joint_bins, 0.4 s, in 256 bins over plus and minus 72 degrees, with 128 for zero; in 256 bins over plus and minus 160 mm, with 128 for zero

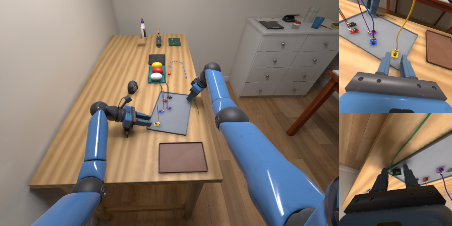R joints 10 63 33 18 -80 -51, 798 -273 28, 31 26 -92, -64 76 0, 42. L joints -3 36 70 60 -94 107, 645 -8 41, 2 -87 -50, -100 -3 0, 30. Torso joints 506. Camera 110 -15 634, 69 -13 -72, -18 -98 0

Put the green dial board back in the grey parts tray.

128 128 127 128 128 128 14 128 128 128 128 128 128 81 128
